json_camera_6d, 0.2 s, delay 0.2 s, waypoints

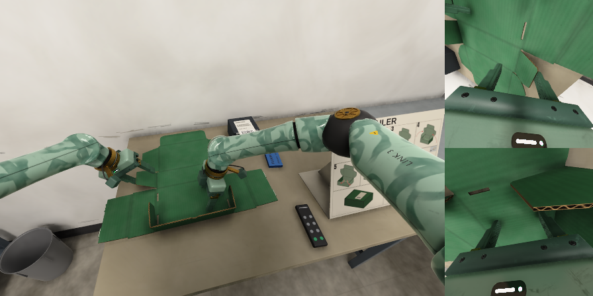R -53 163 634, -25 75 61, 26 66 -71, 80. L -277 95 641, 39 44 81, -86 48 15, 69. Base. Camera 568, 0 -73 -68
{"right": {"position": [-0.053, 0.163, 0.634], "rotation": [0.934, 0.019, 0.356, 0.256, 0.660, -0.707], "gripper": 0.080}, "left": {"position": [-0.277, 0.095, 0.641], "rotation": [0.324, 0.756, -0.569, -0.861, 0.484, 0.153], "gripper": 0.069}, "base": [0.000, 0.000, 0.000]}

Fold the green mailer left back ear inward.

{"right": {"position": [-0.053, 0.171, 0.640], "rotation": [0.933, 0.016, 0.360, 0.260, 0.660, -0.705], "gripper": 0.080}, "left": {"position": [-0.257, 0.081, 0.634], "rotation": [0.329, 0.755, -0.568, -0.853, 0.496, 0.165], "gripper": 0.062}, "base": [0.000, 0.000, 0.001]}
